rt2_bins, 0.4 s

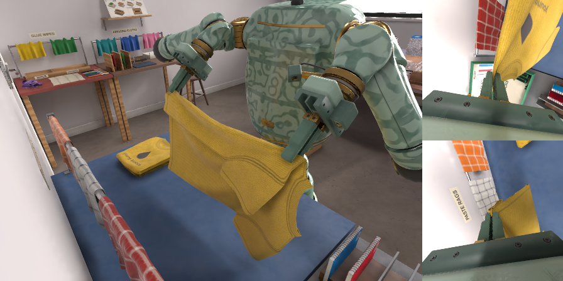R 469 -87 1146, 72 -4 -69, -69 4 -72, 3. L 487 342 1141, 72 -4 -70, -70 3 -72, 5. Base. Camera 796 549 1376, -50 -71 -50, -80 60 -4

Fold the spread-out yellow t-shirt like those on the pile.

0 128 128 128 128 128 128 254 128 128 128 128 128 128 240 129 124 135
